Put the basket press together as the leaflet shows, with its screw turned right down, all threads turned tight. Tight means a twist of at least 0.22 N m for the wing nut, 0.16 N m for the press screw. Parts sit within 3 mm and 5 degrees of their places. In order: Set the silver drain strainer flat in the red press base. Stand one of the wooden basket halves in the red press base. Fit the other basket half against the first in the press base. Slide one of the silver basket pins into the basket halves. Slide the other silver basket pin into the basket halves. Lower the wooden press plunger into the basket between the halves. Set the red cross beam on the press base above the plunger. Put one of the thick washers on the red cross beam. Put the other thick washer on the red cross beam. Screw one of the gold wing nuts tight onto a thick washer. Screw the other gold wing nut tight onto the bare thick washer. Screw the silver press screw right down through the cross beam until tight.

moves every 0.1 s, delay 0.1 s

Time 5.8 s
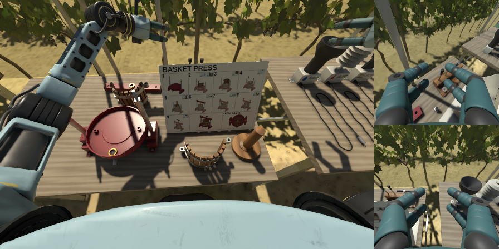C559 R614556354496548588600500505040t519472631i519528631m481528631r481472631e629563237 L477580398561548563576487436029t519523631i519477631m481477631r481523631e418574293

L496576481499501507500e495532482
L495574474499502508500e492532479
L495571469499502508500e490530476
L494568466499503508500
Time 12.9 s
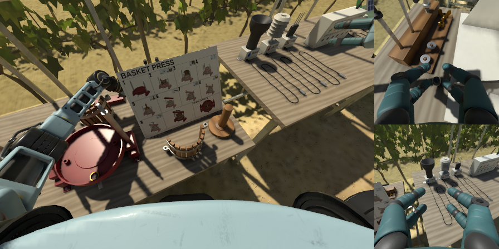C559 R614556353496548588600500505040t519472631i519528631m481528631r481472631e629563237 L448640380556571543562499422019t519518631i519482631m481482631r481518631e409590280

L500500500t500494500i500506500m500506500r500494500
Lt500494500i500506500m500506500r500494500
Lt500494500i500506500m500501500r500499500
Lt500494500i500506500m500500499r500500499
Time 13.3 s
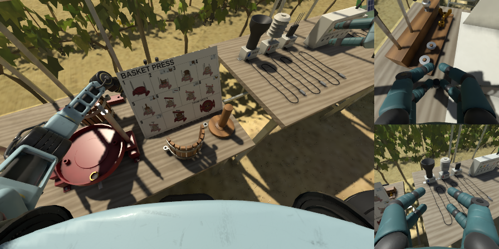C559 R614556353496547588600500505040t519472631i519528631m481528631r481472631e629563237 L449641380555571544562499422005t519510631i519489631m481487632r481513632e410590281

Lt500499499i500502499m500504498r500496498
Lt500497498i500505497m500510497r500490497
Lt500494496i500510494m500515494r500485494
Lt500490495i500515492m500520491r500480491
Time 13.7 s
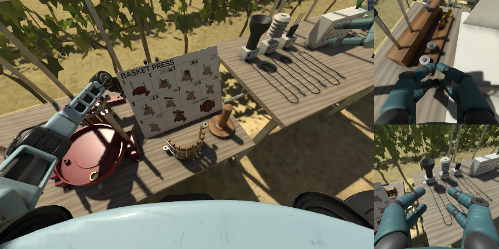C559 R614556353496547588600500505040t519472631i519528631m481528631r481472631e629563237 L449641380555571544562499422000t519507631i519492631m481487632r481513632e410590281

Lt500497498i500505497m500510496r500490496
L500497499t500499500i500502500m500507498r500493498
L500486499t500499500i500501500
L499471500500501500500t500499499i500502499
L499451504500503500500t500499499m500508497r500492497
